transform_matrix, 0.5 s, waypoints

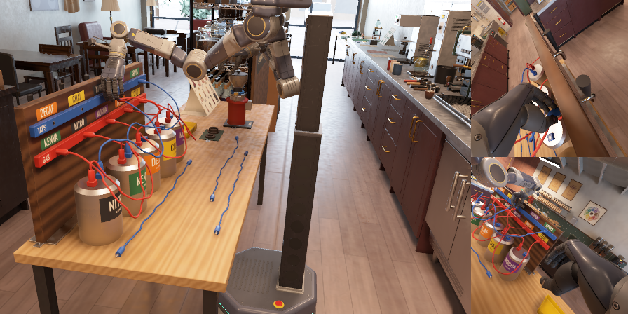R 295 -271 395, 37 31 -88, 78 41 47, 26, tips 15 26 124, 21 67 125, 4 67 125, -13 68 121, -27 70 109. L 617 274 369, 5 -14 -99, 11 -98 15, 10, tips 16 -34 125, 25 -60 127, 4 -59 127, -13 -54 122, -29 -54 110. Base. Camera -82 1625 734, 15 -92 -37, -98 -18 4
right matrix: -0.503 0.783 0.366 0.295 0.859 0.408 0.308 -0.271 0.092 0.469 -0.878 0.395; gripper: 0.026; thumb: 0.015 0.026 0.124; index: 0.021 0.067 0.125; middle: 0.004 0.067 0.125; ring: -0.013 0.068 0.121; little: -0.027 0.070 0.109
left matrix: 0.993 0.107 0.053 0.617 0.114 -0.983 -0.143 0.274 0.037 0.148 -0.988 0.369; gripper: 0.010; thumb: 0.016 -0.034 0.125; index: 0.025 -0.060 0.127; middle: 0.004 -0.059 0.127; ring: -0.013 -0.054 0.122; little: -0.029 -0.054 0.110
base: 0.000 0.000 0.000

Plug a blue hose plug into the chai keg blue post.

right matrix: -0.503 0.783 0.366 0.295 0.859 0.409 0.308 -0.270 0.091 0.470 -0.878 0.395; index: 0.021 0.068 0.126; middle: 0.004 0.068 0.125; little: -0.028 0.069 0.110
left matrix: 0.992 0.107 0.059 0.619 0.115 -0.983 -0.142 0.274 0.043 0.148 -0.988 0.369; gripper: 0.028; thumb: 0.015 -0.026 0.124; index: 0.021 -0.069 0.125; middle: 0.004 -0.068 0.125; ring: -0.013 -0.068 0.122; little: -0.027 -0.070 0.109
